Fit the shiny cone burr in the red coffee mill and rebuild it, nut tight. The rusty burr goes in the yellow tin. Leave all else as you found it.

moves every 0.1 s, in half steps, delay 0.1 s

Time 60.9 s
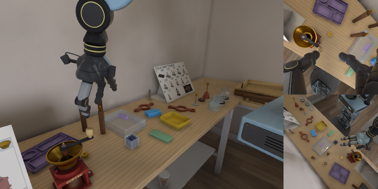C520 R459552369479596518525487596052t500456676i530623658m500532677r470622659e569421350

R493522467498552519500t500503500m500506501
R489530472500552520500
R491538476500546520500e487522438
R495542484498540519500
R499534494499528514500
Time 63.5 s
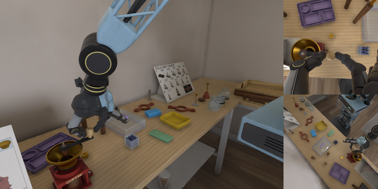C520 R457572361472591529572500569023t500475676i530625656m500521678r470625657e562431327

Rt500508497m500486495r500493506
Rt500509497i500489509m500486495r500492506
Ri500493505r500492506
Ri500496503r500492506
R500496500i500497502r500492505
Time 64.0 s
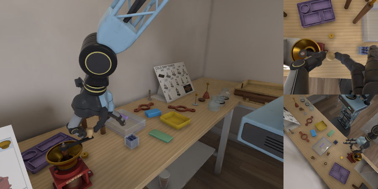C520 R457572361472591529572500569020t500476676i530610669m500519678r470613666e562431327

R500490500i500497502r500492505
R500484500i500498501r500492505
R500482500r500492505
R500480500i500498501r500492504
R500472500i500496502
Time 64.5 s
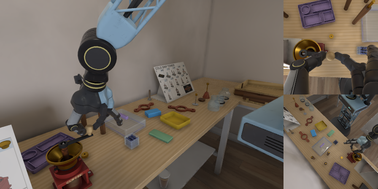C520 R457569361472591529572500569020t500476676i530607670m500519678r470602673e563430327

R516474505500502500500
R543488513i500496502r500496501
R572516522500502500500i500496502r500497501
R588546526500504500500i500496502
R592572527500506500500i500496502
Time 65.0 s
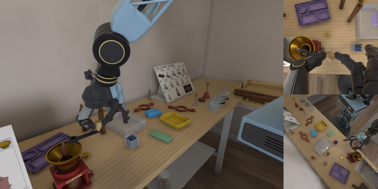C520 R467567364472591530573500569020t500476676i530602673m500519678r470595676e569426328

R589586525498506499500
R580594523501506498500i500497501
R570600520501506498500e460544457
R553602513501504498500i500497501e449554459
R534594511500504500500e445554473
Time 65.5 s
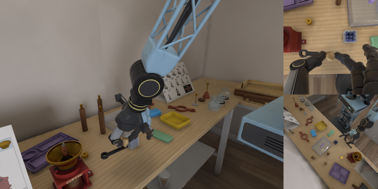C520 R487591370474591531576500565020t500476676i530597675m500519678r470594676e565430321

R517576508e452548484
R508554503
R503530500
R500512500
hold
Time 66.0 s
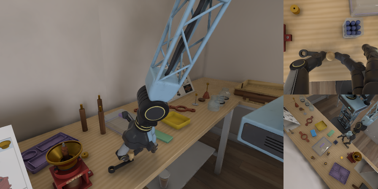C520 R490606371474591531577500564020t500476676i530596676m500519678r470594676e555441317

hold
hold
R500500500
R500506500
R500510500
R502512501
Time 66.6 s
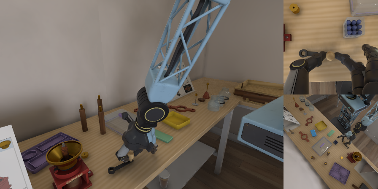C520 R490607371474591531577500564020t500476676i530596676m500519678r470594676e554442317

R500510500
R500510500
R500500500
hold
hold
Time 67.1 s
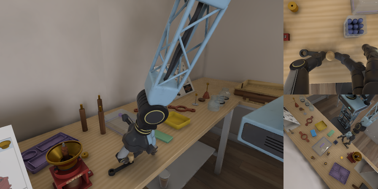C520 R490608371474591531577500564020t500475676i530596676m500519678r470594676e552443316

hold
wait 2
Ri500499500m500488496
R501498498t500504499m500494499
Rt500499500i500501500m500499500
R500496500i500501500m500501500
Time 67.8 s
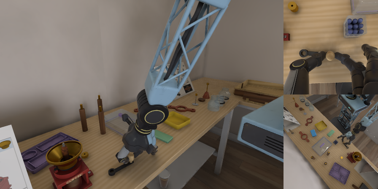C520 R490608371474591531577500564021t500475676i530595676m500520678r470594676e553443317

R500494500t500499500
R500486500t500499500
R500474500t500498500m500501500
R494454498498496499500t500495500i500503498m500506500r500504498
R485438494500488497500t500492500i500516491m500510500r500515492
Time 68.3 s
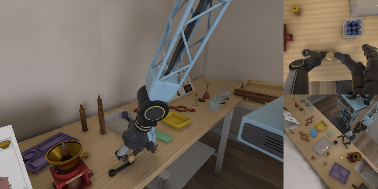C520 R490604371474591531577500564025t500473676i530596676m500521678r470594676e555441317

R463424482498470496500t500489500i500517490m500513500r500517491
R443420472495454494500t500492500i500516490m500510500r500521487e536442585
R433426472495444494500i500514490r500517488e528450596
R433438472496440495500i500511492r500512491e518464592
R433444469497440498500i500509493r500507494e512474587
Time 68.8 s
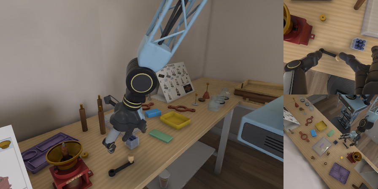C520 R478586365469593519551499586049t500463676i530617663m500535678r470619661e564428331

R433446469497442500500i500505496r500504497e507482580
R433448469498444503500e503488575
R427450464496446505500e497496570
R415446460498448506500
R410448457498460506500
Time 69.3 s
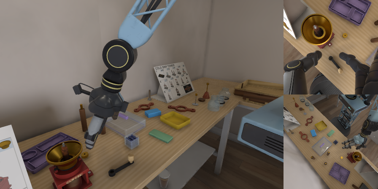C520 R462574357464593504508499600050t500462676i530625657m500535678r470625657e565424349

R411456455498478503500
R428478463
R451502475
R474514488
hold
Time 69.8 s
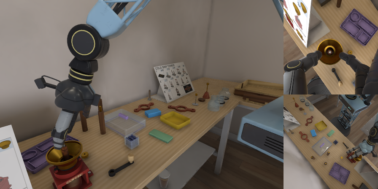C520 R443566347462593496490500599050t500462676i530625657m500535678r470625657e559429352

hold
hold
R500502500t500501500m500499500
R500514500t500504500m500496500
R500526500500500503500t500506500m500495500
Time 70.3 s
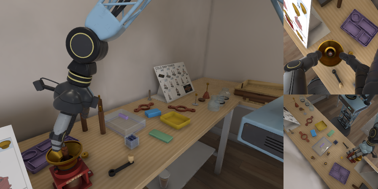C520 R442568347462592496490500599050t500462676i530625657m500535678r470625657e557430352

R499538502m500495500
R500542500t500506500m500495500
R502542501t500506500m500495500
R502534501t500506500m500495500
R502520501t500506500m500495500
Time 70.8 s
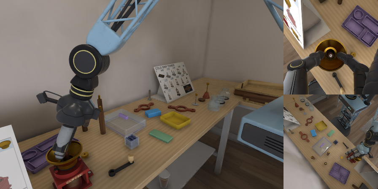C520 R442577347461592496490500599034t500470676i530625657m500528678r470625657e553434352

Rt500506500m500495500
Rt500506500m500495500
R500498500t500505500m500495500
Rt500505500m500495500
R500500500t500505500m500495500
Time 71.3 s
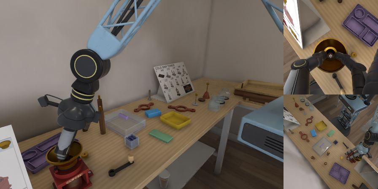C520 R441579347461592496490500599019t500478676i530625657m500520678r470625657e552435352

Rt500505500m500495500
Rt500501500m500499500
Rt500503498i500499501m500495498r500499501
Rt500506497i500496503m500490496r500496504
Rt500508497i500491507m500488495r500491507
Rt500508497i500492507r500491507
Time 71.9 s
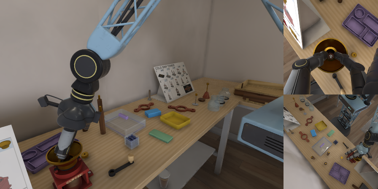C520 R442579347461592496490500599013t500481676i530622659m500517678r470623659e552435352

Rt500508497i500492506r500492506
Ri500492506m500489496r500492506
R500496500i500492506r500492505
R500480500i500492505r500492505
R502462501i500493505r500492505
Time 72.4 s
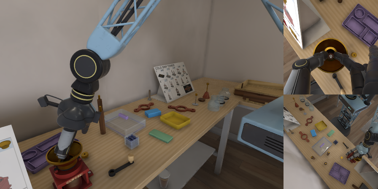C520 R441579347461592496490500599013t500481676i530610669m500517678r470609669e552435352

R502450501i500497502r500492505
R502448501i500497502r500492504
R500448500i500502499
R500444500
R501446498r500496502
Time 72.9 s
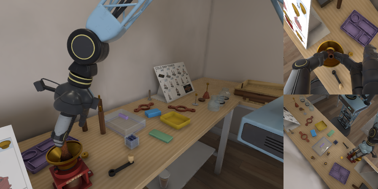C520 R441568347460592496490500599013t500481676i530603674m500517678r470599675e557430352

R500446500
R501444498
R505438504
R523436520498502499500
R543436543500506497500
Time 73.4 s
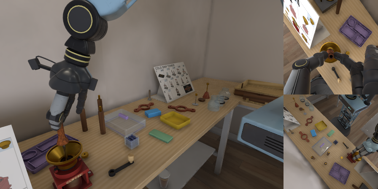C520 R442552347461592496490500599013t500481676i530606671m500517678r470595677e564425351

R568456569500512497500
R584482581500516497500
R592506590500518497500
R593514593500520497500
R592520590500522497500
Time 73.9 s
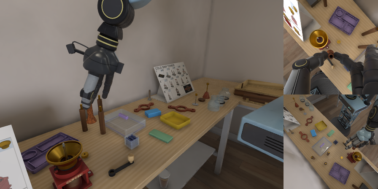C520 R459546364462592500500501600013t500481676i530606671m500517678r470595677e580415356

R592524590501524496500
R592528587501524496500
R591530589501526496500
R591532589500528497500
R589532588501528498500
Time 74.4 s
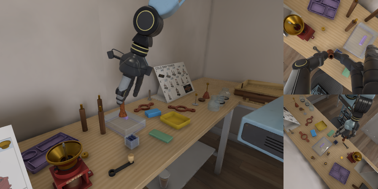C520 R484553389464593508523501597013t500481676i530606671m500517678r470595677e590411361

R589534588501528498500
R590536586501528498500
R591538589501528498500
R589538588503528500500
R589538588503528500500
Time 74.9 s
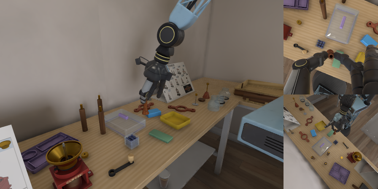C520 R507562411468593516546501589013t500481676i530606671m500517678r470595677e595409365

R587540584503526500500
R579536578503522500500
R571532569502518501500
R563530560502516501500
R559530557502514501500
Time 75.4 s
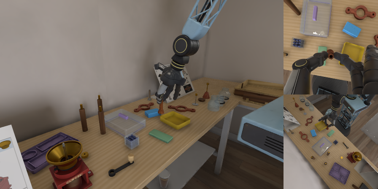C520 R526571429471593523562500579013t500481676i530606671m500517678r470595677e596410374

R554528551502512501500
R551526549502510501500
R549526547502510501500
R549528547501508498500
R549528547500508500500
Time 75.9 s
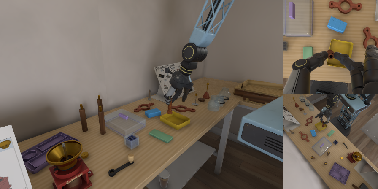C520 R541579444472592527570500571013t500481676i530606671m500517678r470595677e598412387

R544528541502506501500e504514551
R538530536502506501500e499514544
R523522523
hold
R504500501
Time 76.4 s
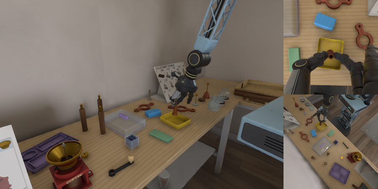C520 R549586452473592529573500568013t500481676i530606671m500517678r470595677e599415400

R501498498500502500500
R500500500
hold
R500510497
R501528496
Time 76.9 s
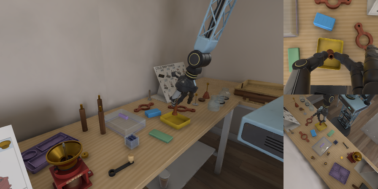C520 R549586452473592529574500568013t500481676i530606671m500517678r470595677e599415400

R501542496
R499546494
R501534496
hold
R501500498
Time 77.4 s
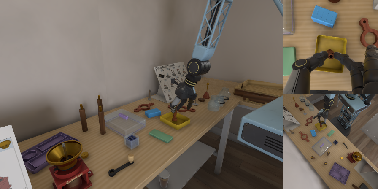C520 R549595451473592529574500568013t500481676i530606671m500517678r470595677e592421407

hold
hold
R502502501
R502506501
R500510500
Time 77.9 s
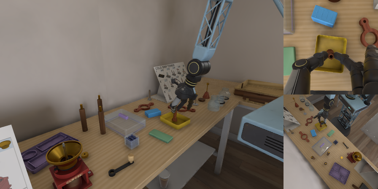C520 R549595451473592529574500568013t500481676i530606671m500517678r470595677e592421407

R500510500
R500510500
R500510500
R501498498
hold
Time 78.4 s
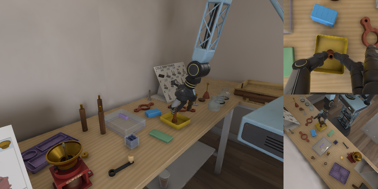C520 R549597451473592529574500568012t500481675i530606671m500517678r470595677e591422409

hold
hold
hold
hold
Rt500504499i500501499m500493498
R500496500t500501500i500501500m500499500
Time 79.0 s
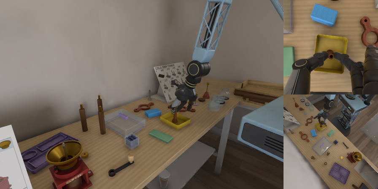C520 R549597451473592529574500568012t500481675i530606671m500517678r470595677e591422408

Rt500499500m500501500
R500494500i500501499
R500484500t500499499m500501499
R500472503t500499500i500499501
R497454510498502499500t500495500i500498502m500504500
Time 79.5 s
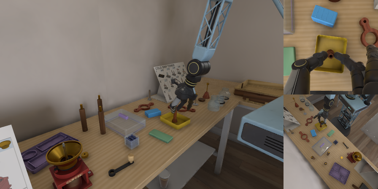C520 R549595451473592529574500568016t500480676i530606671m500519678r470595677e592421407

R489444524497508500500t500491500i500509494m500508500r500515492
R473448559496520499500t500488500i500510493m500511500r500520488
R458464589496532499500t500489500i500516488m500510500r500521487
R453478595494538498500m500507500r500516489
R460484583497540498500i500509492r500512491e426524479
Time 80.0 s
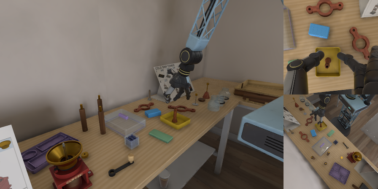C520 R543584464478593530584502555039t500468676i530617663m500530678r470614665e593417399

R466486575500540497500
R466490575500542497500r500503497
R462490577501546498500i500505496r500502498
R462490577504548498500
R460490580507552498500r500504496
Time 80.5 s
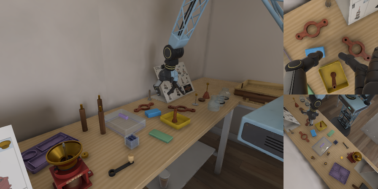C520 R535580484492594533598501519044t500465676i530622659m500532678r470622660e574425395

R458492586507556498500i500501499
R455494589510556497500
R456498587512554497500r500504496
R458498586514552498500r500503497
R459502587516550499500e420606510
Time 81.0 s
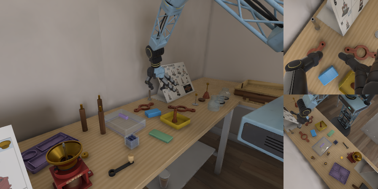C520 R526579504510592538597500476044t500465676i530625657m500532678r470622660e547445390

R460506590517546500500
R460512590517542500500
R463520582514534501500r500503497
R469528571513526500500
R480534550510516500500e472584527
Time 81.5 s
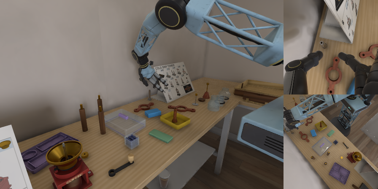C520 R515581528527587542578505438044t500465676i530625657m500532678r470620661e531473397

R487534528507510500500r500503497e474570508
R494522511e484540498
hold
R502500501502500501500r500503497
hold
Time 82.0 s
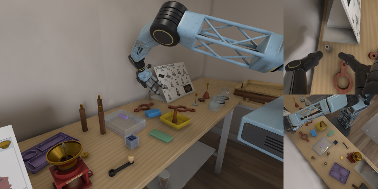C520 R513587533530585543574508433044t500465676i530625657m500532678r470619662e526488401

Rr500503497
R503500502t500502500m500498500r500507494
R505504514t500505500m500495500
R506510525
R509516534500502500500t500505500m500495500
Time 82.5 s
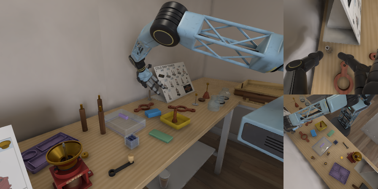C520 R513587535530585544574508433039t500468676i530625657m500530678r470623659e526488401

R509518537t500501500m500498500
R508528529t500504499i500497503m500494498r500498501
R504538515t500502500i500500499m500499500r500500499
R502542504i500499501m500496499r500500499
R499534502t500500501i500501499m500501501r500504496
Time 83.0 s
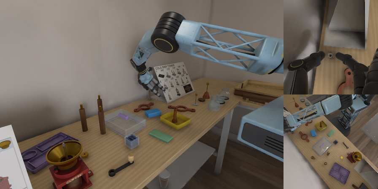C520 R515594542531585543573508432029t500472675i530623659m500525677r470620661e527495409

R500520500t500501500m500499500r500505496
Rt500500501i500503497m500502501
Rt500501500
Ri500503497r500504496
R500500500t500502500i500503498m500499500r500502498
Rt500506500m500495500
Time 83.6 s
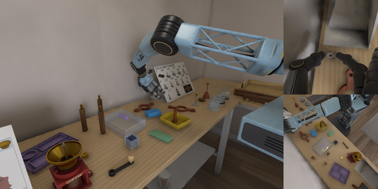C520 R515598542531585543573508432030t500472676i530622660m500525678r470623659e527497409

R500500500500502500500
Rt500505500m500495500
Rt500506500m500495500
Rt500505500m500495500
Rt500506500m500495500
